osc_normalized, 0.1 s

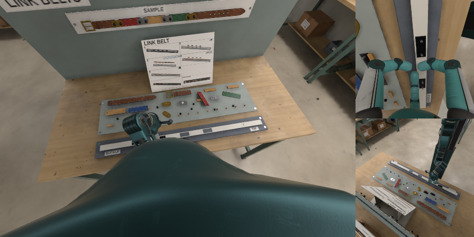R 365 79 44, -5 3 -100, -83 55 6, 15, tips 0 -16 136, 14 8 136, -13 8 136. Base. Head -8 62. Camera 93 -10 713, 46 -7 -89, -15 -99 0

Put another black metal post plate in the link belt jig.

[0.096, 0.078, 0.000, -0.009, -0.008, -0.028, 0.79, 0.000, 0.000, 0.000, 0.000, 0.000, 0.000, 0.000, 0.000, 0.000, 0.000, 0.000, 0.000, 0.000, 0.000]
